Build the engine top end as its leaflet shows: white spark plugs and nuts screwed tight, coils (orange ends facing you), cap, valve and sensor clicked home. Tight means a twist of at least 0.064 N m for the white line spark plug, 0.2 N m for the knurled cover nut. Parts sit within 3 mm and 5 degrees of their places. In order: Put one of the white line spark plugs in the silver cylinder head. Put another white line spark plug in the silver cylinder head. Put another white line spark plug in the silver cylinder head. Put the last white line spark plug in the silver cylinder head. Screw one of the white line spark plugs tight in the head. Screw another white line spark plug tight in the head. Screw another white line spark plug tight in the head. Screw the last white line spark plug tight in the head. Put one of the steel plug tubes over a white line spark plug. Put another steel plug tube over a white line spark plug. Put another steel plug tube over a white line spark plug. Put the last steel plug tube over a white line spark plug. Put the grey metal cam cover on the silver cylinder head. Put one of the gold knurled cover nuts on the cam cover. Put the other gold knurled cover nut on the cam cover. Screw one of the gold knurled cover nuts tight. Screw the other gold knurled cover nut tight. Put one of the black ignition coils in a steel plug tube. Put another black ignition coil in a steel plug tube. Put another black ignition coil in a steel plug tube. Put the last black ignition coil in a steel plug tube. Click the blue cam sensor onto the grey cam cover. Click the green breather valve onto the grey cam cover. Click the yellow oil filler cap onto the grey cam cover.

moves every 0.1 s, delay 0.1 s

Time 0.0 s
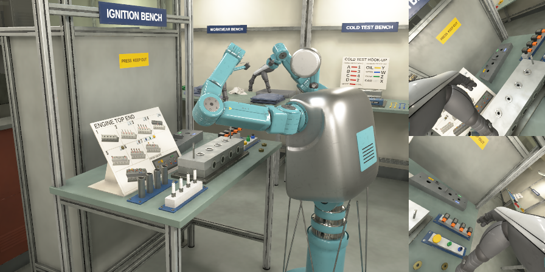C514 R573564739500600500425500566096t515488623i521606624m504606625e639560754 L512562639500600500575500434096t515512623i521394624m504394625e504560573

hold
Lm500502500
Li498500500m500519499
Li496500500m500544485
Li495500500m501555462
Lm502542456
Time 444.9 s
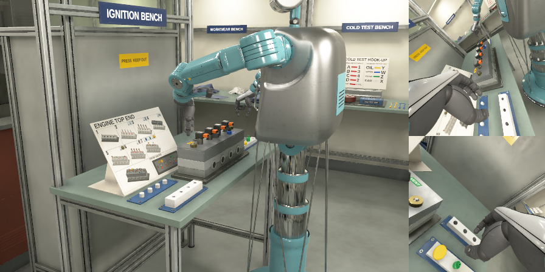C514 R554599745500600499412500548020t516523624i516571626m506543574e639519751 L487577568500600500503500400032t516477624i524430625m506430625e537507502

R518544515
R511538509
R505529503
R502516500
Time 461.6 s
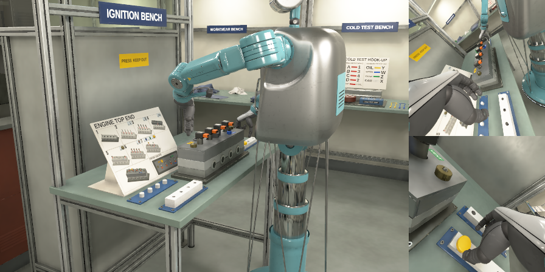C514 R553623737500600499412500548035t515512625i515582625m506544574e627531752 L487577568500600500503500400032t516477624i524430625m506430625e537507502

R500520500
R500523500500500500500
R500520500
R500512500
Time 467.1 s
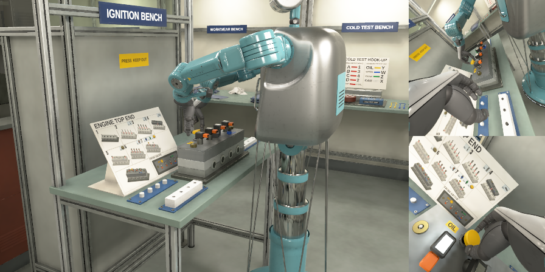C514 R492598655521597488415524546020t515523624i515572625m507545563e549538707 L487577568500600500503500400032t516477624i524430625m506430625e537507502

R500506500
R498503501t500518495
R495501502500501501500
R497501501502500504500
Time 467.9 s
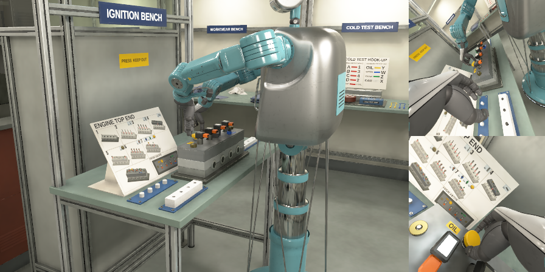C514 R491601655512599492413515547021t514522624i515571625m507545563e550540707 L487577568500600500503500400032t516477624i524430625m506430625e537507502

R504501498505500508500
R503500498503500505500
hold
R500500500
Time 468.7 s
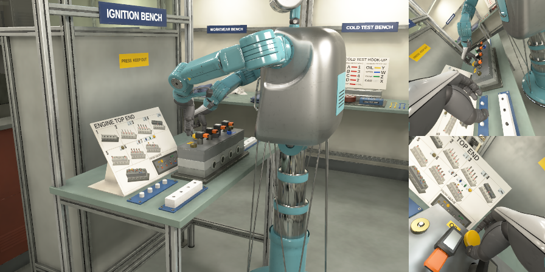C514 R493602655501600498412502548021t514522624i515571625m507545563e551541707 L487577568500600500503500400032t516477624i524430625m506430625e537507502

R500501500
hold
hold
hold
R501503499501500501500t503523494i503480495e499499499
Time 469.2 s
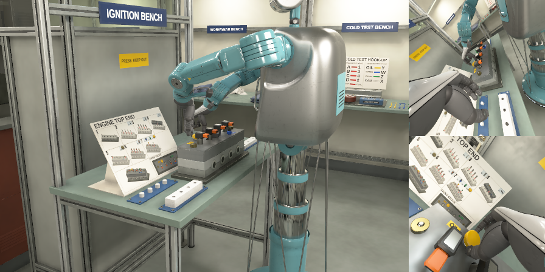C514 R493602655501600498412502548021t513522624i515571625m507545563e551541707 L487577568500600500503500400032t516477624i524430625m506430625e537507502

R502507499501500502500i503479494e500501499
R501509500501500502500
R501510500
R501510500
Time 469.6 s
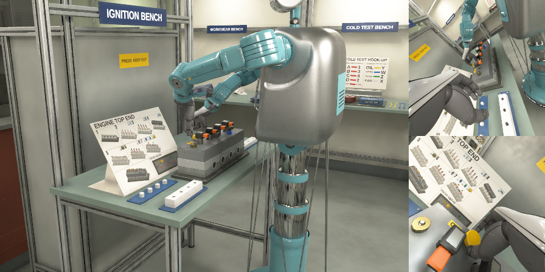C514 R493603654498600499412499548020t514523624i515571625m507545563e551541706 L487576568500600500503500400032t516477624i524430625m506430625e537507502

hold
hold
R501503501
R501499501
R501498500
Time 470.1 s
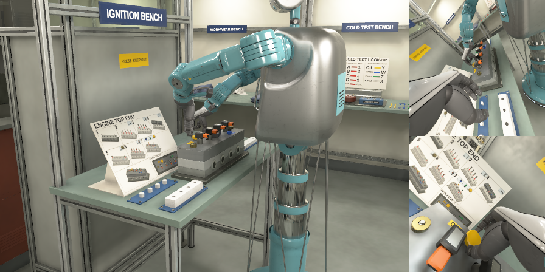C514 R493603654499600499412499548020t514523624i514572625m507545563e551542706 L487577568500600500503500400032t516477624i524430625m506430625e537507502

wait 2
Rt502517496i502483496
Rt501506499i501494499
Rt500499500i500501500
Rt500498500i500501500
Rt500498500i500501500
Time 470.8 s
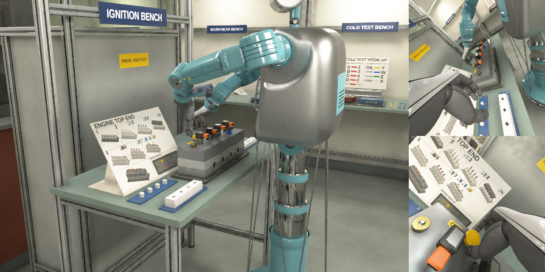C514 R493603654499600499412499548022t514522624i515574625m507545563e551542706 L487577568500600500503500400032t516477624i524430625m506430625e537507502

Rt500498500i500501500
Rt500493500i500505500m500500502
Rt501491500i501509500m500499506
Rt501492500i500507500
Ri500503500m500500506
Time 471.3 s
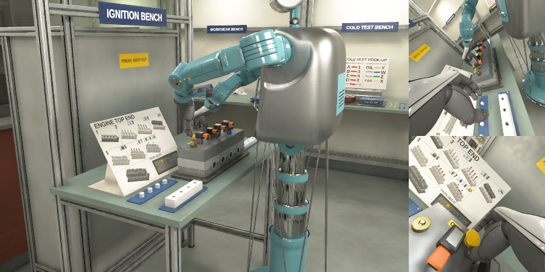C514 R493603654499600499412499548031t514516624i515579625m507544565e551542706 L487577568500600500503500400032t516477624i524430625m506430625e537507502

Rm500500506
Ri500499500
R500498500
R500489500m500500501
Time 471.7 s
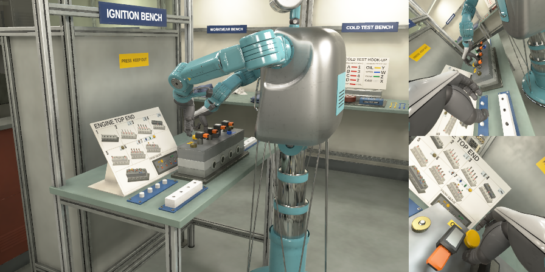C514 R493603654499600499412499548036t515512624i515582625m507544573e551542706 L487577568500600500503500400032t516477624i524430625m506430625e537507502

R500478501
R502472503e497485508
R505471508500499500500e499483514
R514475521500497500500e507485528
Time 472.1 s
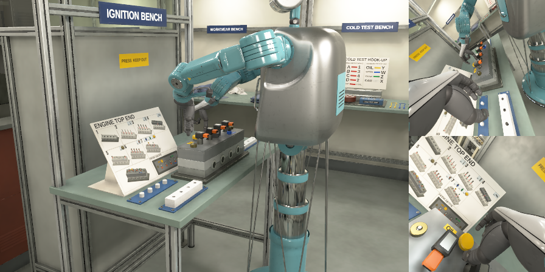C514 R493595655499600499412499548037t515511624i515582625m507544574e550538708 L487577568500600500503500400032t516477624i524430625m506430625e537507502

R522479534500494499500e517487541
R527483542500493499500e526486548
R529485544501492499500
R530486544501492499500
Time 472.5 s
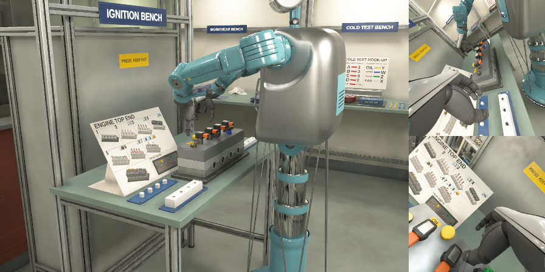C514 R501585667499600499409499541037t515511624i515582625m507544574e557532724 L487576568500600500503500400032t516477624i524430625m506430625e537507502

R529485545500493499500
R529485545500493499500e548481542
R529486544500493499500
R525488537500494499500
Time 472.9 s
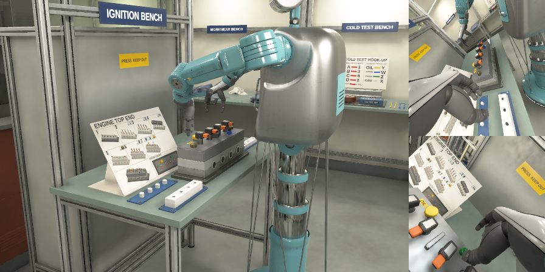C514 R514579687499600500405499530037t515511624i515582625m507544574e575525743 L487577568500600500503500400032t516477624i524430625m506430625e537507502

R519490529500495499500
R510495516
hold
hold
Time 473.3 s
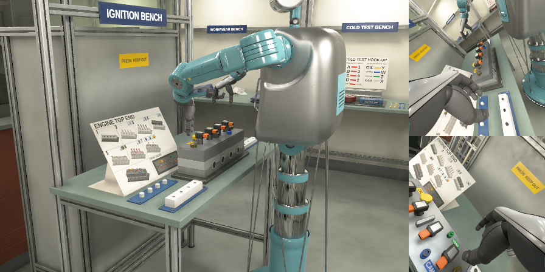C514 R523575699500600500403500524037t515511624i515582625m507544574e592520752 L487576568500600500503500400032t516477624i524430625m506430625e537507502

hold
hold
hold
hold
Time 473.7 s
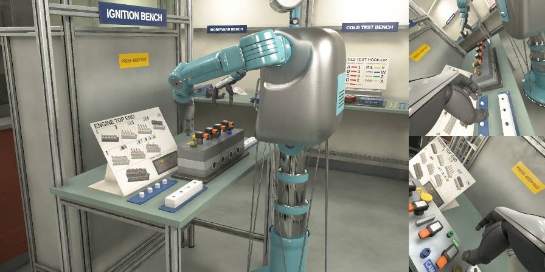C514 R523575699500600500403500524037t515511624i515582625m507544574e592520752 L487577568500600500503500400032t516477624i524430625m506430625e537507502

R500500500
hold
hold
hold
